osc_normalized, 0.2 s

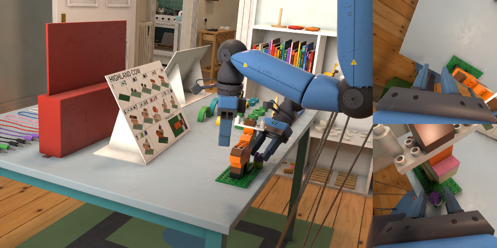R 294 -75 50, 27 66 -71, 93 -37 0, 44. L 321 180 162, 0 0 -100, 38 -93 0, 33. Base. Camera -66 1207 520, 42 -86 -29, -89 -46 7

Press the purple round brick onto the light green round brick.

[0.000, 0.000, 0.005, 0.005, 0.000, -0.001, -0.06, 0.000, 0.000, 0.000, 0.000, 0.000, 0.000, 0.31, 0.000, 0.000, 0.000]
